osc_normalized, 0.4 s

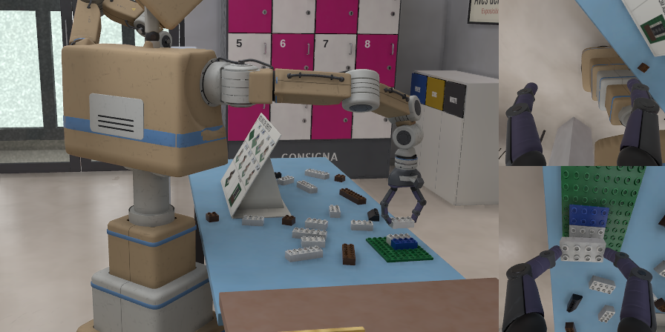R 388 -581 75, 0 0 -100, -72 69 0, 56, tips 0 -36 145, 0 37 146. L 306 236 297, 0 0 -100, 0 -100 0, 126, tips 0 75 146, 0 -74 147. Base. Camera -1193 -1136 629, 80 54 -24, 56 -83 1

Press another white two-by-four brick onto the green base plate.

[0.000, 0.000, 0.000, 0.000, 0.000, 0.000, 0.34, 0.000, 0.000, 0.000, 0.000, 0.000, 0.000, -0.001, 0.003, -0.001, 0.000, 0.000, 0.000, -1.00, 0.000, 0.000, 0.000, 0.000, 0.000, 0.000, -0.269, -0.221, -0.060]
